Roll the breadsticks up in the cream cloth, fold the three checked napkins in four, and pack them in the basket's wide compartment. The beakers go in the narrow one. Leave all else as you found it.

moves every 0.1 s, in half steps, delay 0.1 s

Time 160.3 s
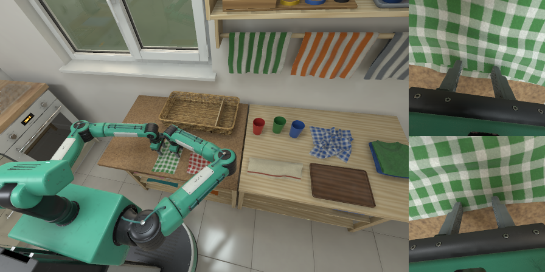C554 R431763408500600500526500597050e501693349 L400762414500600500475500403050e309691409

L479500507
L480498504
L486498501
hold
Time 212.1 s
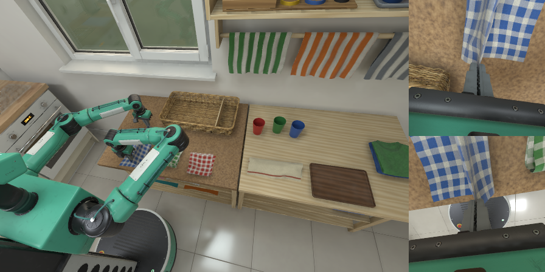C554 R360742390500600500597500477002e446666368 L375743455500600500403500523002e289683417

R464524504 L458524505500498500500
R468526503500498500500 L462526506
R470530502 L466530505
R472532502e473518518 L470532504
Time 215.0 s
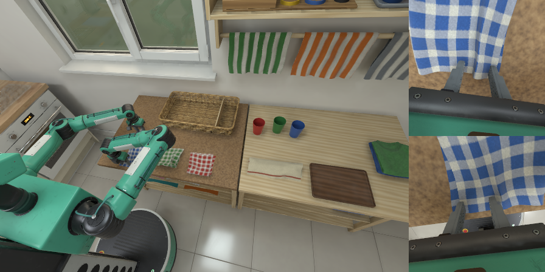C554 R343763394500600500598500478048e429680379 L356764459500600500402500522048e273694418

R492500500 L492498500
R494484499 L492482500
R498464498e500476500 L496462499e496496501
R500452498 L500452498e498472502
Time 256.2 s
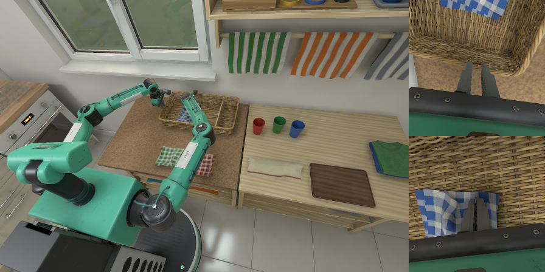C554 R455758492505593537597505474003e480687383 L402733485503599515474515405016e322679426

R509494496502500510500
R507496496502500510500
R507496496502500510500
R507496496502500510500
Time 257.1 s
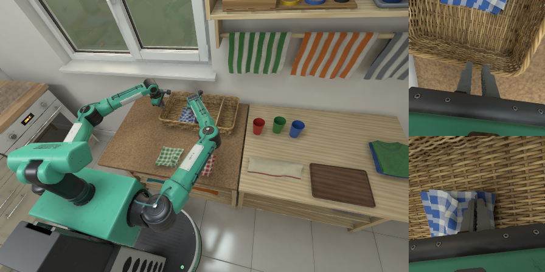C554 R458757491496592539595516474003e485689381 L402733485503599515474515405016e322679426

R499498496500500500507
hold
R500498498
hold
hold
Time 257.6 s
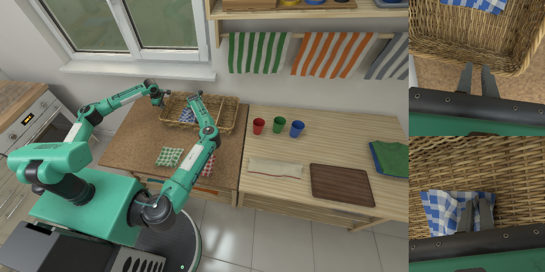C554 R458757491495592539595516474010e485689381 L402733485503599515474515405016e322679426

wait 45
R505498495
R511498494
R513500493
R513500493
R513498493
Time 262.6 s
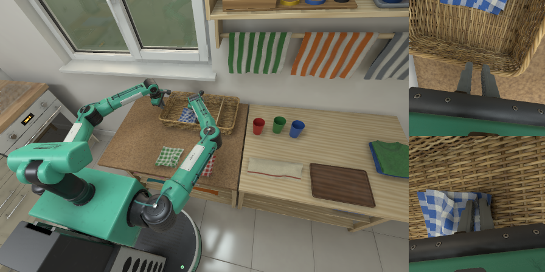C554 R460758490495592539595516474010e487689380 L402733485503599515474515405016e322679426

R513498493
R513500493
R513498493
R507492494e498494500
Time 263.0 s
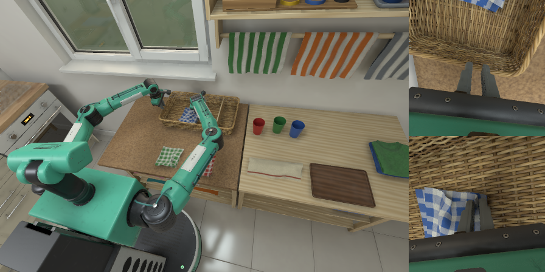C554 R464758489496592539595516474010e489690378 L402733485503599515474515405016e322679426

R502486498500500498505
R496476501499500496500
R488470503499500494505
R478470505499500494500
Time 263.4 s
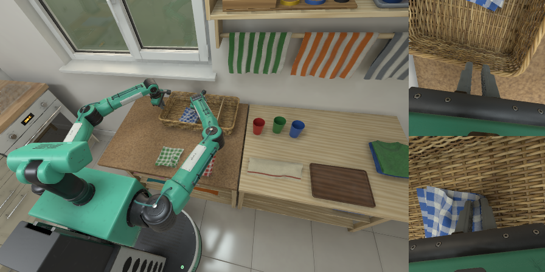C554 R464755490497592539596514474020e488686379 L402733485503599515474515405016e322679426

R469474509498500492504
R468482511498500492500
R464488512498500492505
R466492511498500492500
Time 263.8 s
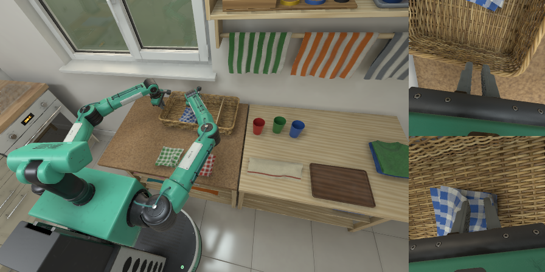C554 R457750492502593537596508474029e481684383 L402733485503599515474515405016e322679426

R463496510499500494504
R465502509499500494500
R469506509499500494500
R478508505499500494500
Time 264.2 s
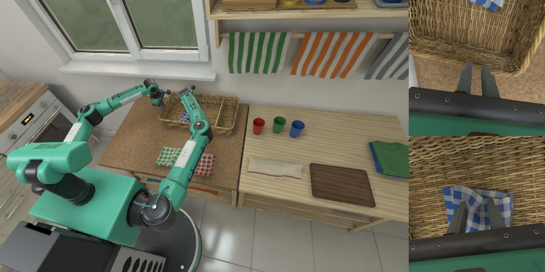C554 R450750495507593536597503474033e472684387 L402733485503599515474515405016e322679426

R488506501
R495502497
hold
hold
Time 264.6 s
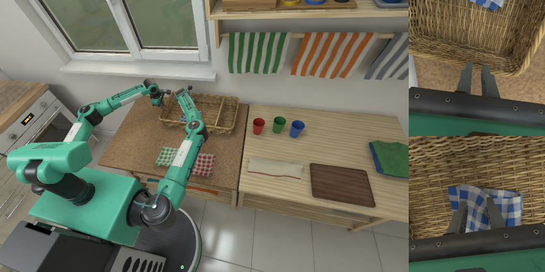C554 R447752496509593535597501474033e470685388 L402733485503599515474515405016e322679426

R500498498
hold
hold
R503502495
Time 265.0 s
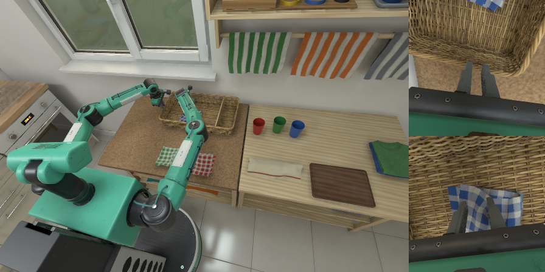C554 R447752496509593536597501474033e470685388 L402733485503599515474515405016e322679426

R505506497
R509510496
R511512496
R515514495
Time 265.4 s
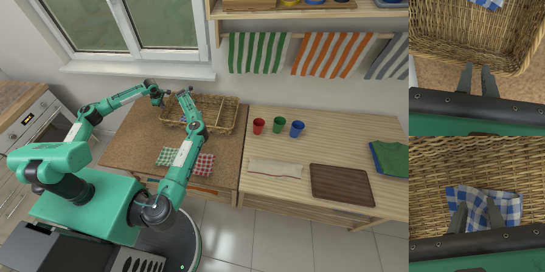C554 R449754496509593535597501474033e470687387 L402733485503599515474515405016e322679426

R513514495e494510501
R511516496e492510502
R509516496e490512502
R505514497
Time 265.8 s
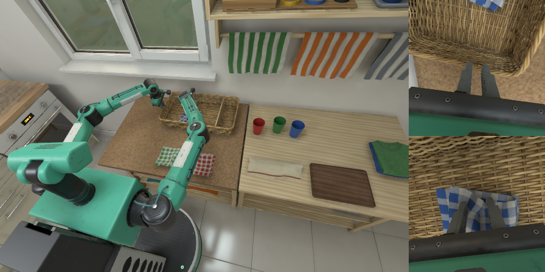C554 R452758495509593536597501474033e471688387 L402733485503599515474515405016e322679426

R502508498
hold
R499500496500500500497
R499502496500500500496
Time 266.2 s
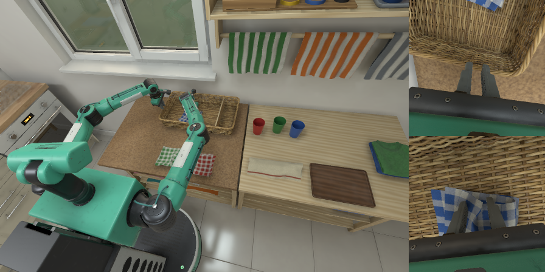C554 R452760495509593536597501474033e471689387 L402733485503599515474515405016e322679426

R499500496500500500509
hold
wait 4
R496502499500500500505
R494502499500500500512
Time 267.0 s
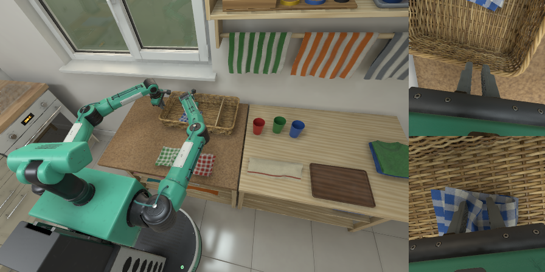C554 R452760496509593536597501474037e470689387 L402733485503599515474515405016e322679426

R491500498
R494502499500500500505
R492502500
R494502499500500502506
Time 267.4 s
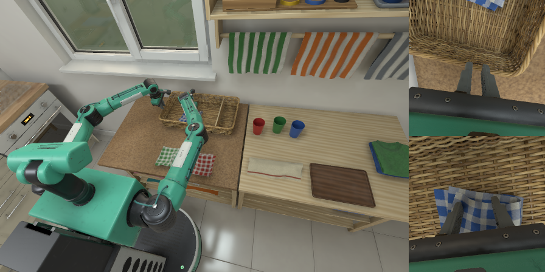C554 R451760496509593535597500474049e469689388 L402733485503599515474515405016e322679426

R492502500
R492502500500500500506
R492502500
R491502498500500500506
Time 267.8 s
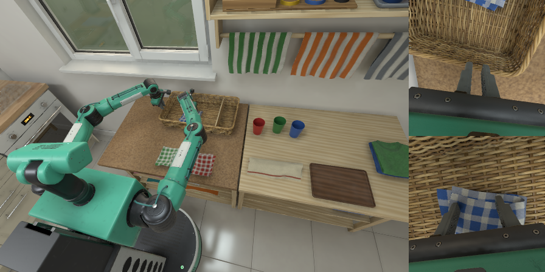C554 R449760497509593535597500474061e467689388 L402733485503599515474515405016e322679426

R491502498
R494502499
hold
hold
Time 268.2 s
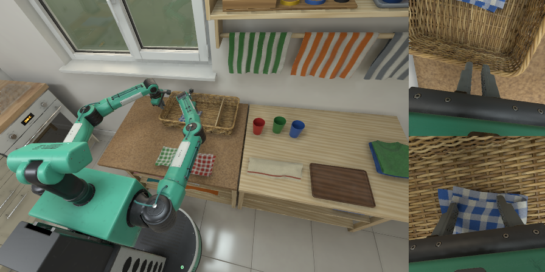C554 R448760497509593535597500474067e466689389 L402733485503599515474515405016e322679426

R497502497
hold
R497500497
R497490497
R499476494500500502497
R500454490
